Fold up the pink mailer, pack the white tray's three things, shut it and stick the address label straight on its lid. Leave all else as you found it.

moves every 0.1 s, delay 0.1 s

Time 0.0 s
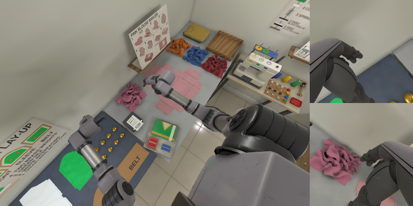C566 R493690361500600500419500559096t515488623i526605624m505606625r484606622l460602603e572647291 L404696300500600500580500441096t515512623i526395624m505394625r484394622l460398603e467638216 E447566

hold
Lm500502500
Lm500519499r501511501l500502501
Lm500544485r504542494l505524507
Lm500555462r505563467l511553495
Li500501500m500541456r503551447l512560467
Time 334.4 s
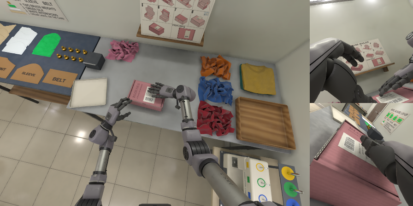C569 R509701335473595513413470540025t556604574i530643598m505645611r480645598l456622585e542643244 L458667306566546560488585448088t515505624i525402625m505402625r489460566l473462560e430651190 E500569

R489504474500499501500i500500499m500508492 Lt501507499i500495500m500492500
R494507485m500505494 L501500501t501504499i501495499
R498511495500500500500
R499513499499501499500
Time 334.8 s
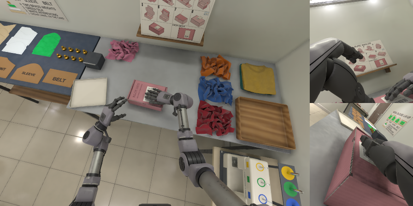C569 R505704327472595513413470539029t556604574i530643597m505652603r480645598l456622585e539646237 L456666306566546560488585449096t515512623i526395625m505394625r489460566l473462560e428651190 E500569

R500511500m500501499
R500508500m500499502
R501503499i500499501m500499502r500496503
R503493498i500499502m500497504r500496504
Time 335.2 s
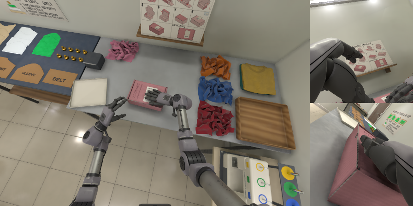C569 R505706328472595514414469539031t556604574i530644595m505656599r480646596l456622585e540646237 L456666306565545560488585449096t515512623i526394624m505394625r489460566l473462560e428651190 E500569

R507486498i500499502r500498502
R514487496
R517494496r500501499
R512504497500500499500
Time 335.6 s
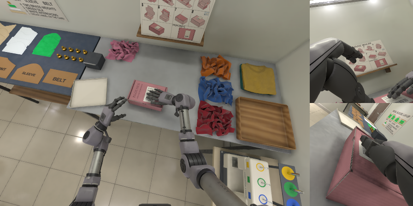C569 R510702326473596513413470540029t556604574i530643597m505653602r480644598l456622585e541647235 L456666306566545560488585449096t515512623i526394624m505394625r489460566l473462560e428651190 E500569

R504511499m500500499
R500514500
R500512500
Rm500499502
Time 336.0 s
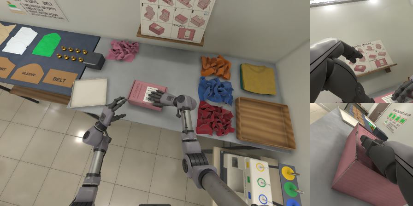C569 R511706326473595514413470539031t556604574i530644596m505655599r480646596l456622585e543647235 L456666306565545560488585449096t515512623i526394624m505394625r489460566l473462560e428651190 E500569

R501503499i500499501m500499502
R503493499
R507486498m500497504r500498503
R514487496
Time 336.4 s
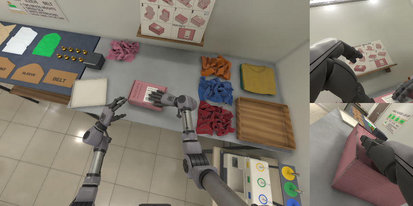C569 R513703325473595513413470540030t556604574i530643597m505654601r480645597l456622585e543648234 L456666306565546560488585449096t515512623i526394624m505394625r489460566l473462560e428651190 E500569

R517494495m500499501r500499500
R511504497r500500499
R504511500
R500513501r500501499
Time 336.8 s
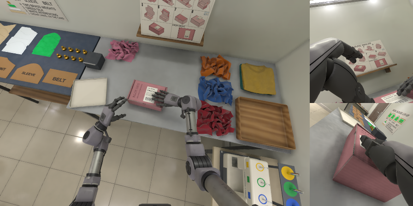C569 R517704324474596513413471540029t556604574i530643597m505653602r480644597l456622585e547648233 L456666306565546560488585449096t515512623i526394624m505394625r489460566l473462560e428651190 E500569

R500511500
R500508499r500499501
R501503499r500499502
R503493498m500497504
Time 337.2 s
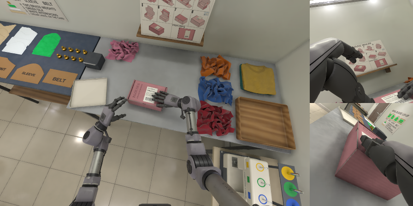C569 R518706324472595514413469539031t556604574i530645595m505656599r480646596l456622585e548648233 L456666306565545560488585449096t515512623i526394624m505394625r489460566l473462560e428651190 E500569

R505486497i500498502m500496504r500498503
R503489498r500499501
R501496500m500500499
Ri500501499
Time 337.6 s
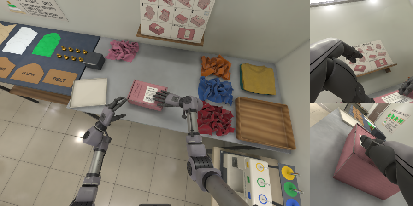C569 R519702324474596513413471540028t556604574i530642598m505652603r480644598l456622585e548649232 L456666306565545560488585449096t515512623i526394624m505394625r489460566l473462560e428651190 E500569

hold
R502498500m500501500
R508489499
R515481498
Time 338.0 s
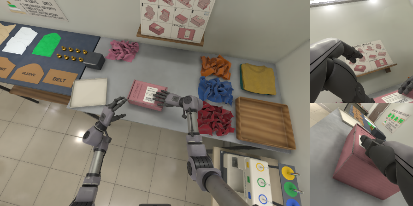C569 R520700324474596513413471540030t556604574i530644596m505654601r480644598l456622585e549649232 L456666306565546560488585449096t515512623i526394624m505394625r489460566l473462560e428651190 E500569

R520478495
R521478491
R523478483
R525478476
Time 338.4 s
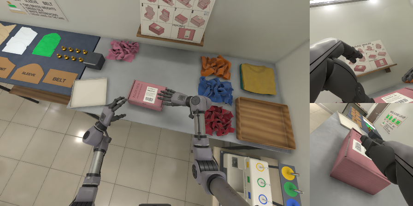C569 R529691320474596513413471540030t556604574i530644596m505654602r480644598l456622585e556651226 L456666306566545560488585449096t515512623i526394624m505394625r489460566l473462560e428651190 E500569

R527479470
R527480467
R528479466
R526481469
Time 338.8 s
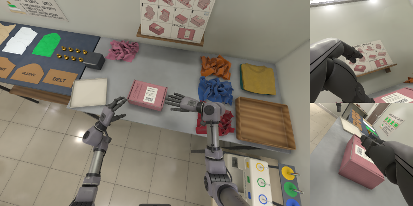C569 R540682306474596513413471540030t556604574i530644596m505654602r480644598l456622585e570652213 L456666306566546560488585449096t515512623i526394624m505394625r489460566l473462560e428651190 E500569

R516489481
hold
R499500501
hold
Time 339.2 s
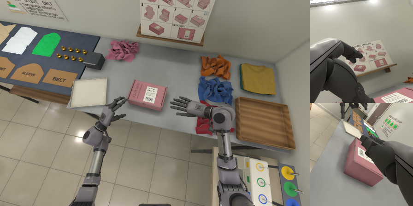C569 R544679301474596513413471540030t556604574i530644596m505654602r480645598l456622585e577651208 L456666306565546560488585449096t515512623i526394624m505394625r489460566l473462560e428651190 E500569

hold
hold
hold
hold
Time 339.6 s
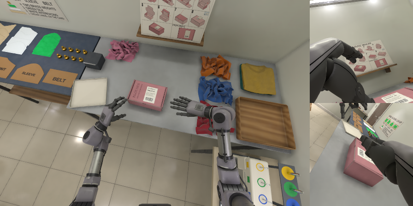C569 R544679301474596513413471540030t556604574i530644596m505654602r480645598l456622585e577651209 L456666306565546560488585449096t515512623i526394624m505394625r489460566l473462560e428651190 E500569

hold
hold
hold
hold
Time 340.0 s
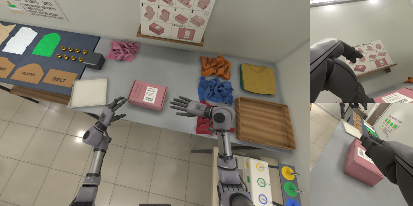C569 R544679301474596513413471540030t556604574i530644596m505654602r480644598l456622585e577651209 L456666306565546560488585449096t515512623i526394624m505394625r489460566l473462560e428651190 E500569

hold
hold
hold
hold
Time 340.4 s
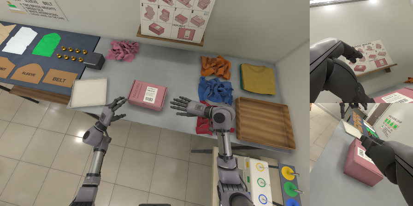C569 R544679301474596513413471540030t556604574i530644596m505654602r480645598l456622585e577651209 L456666306565545560488585449096t515512623i526394624m505394625r489460566l473462560e428651190 E500569

done
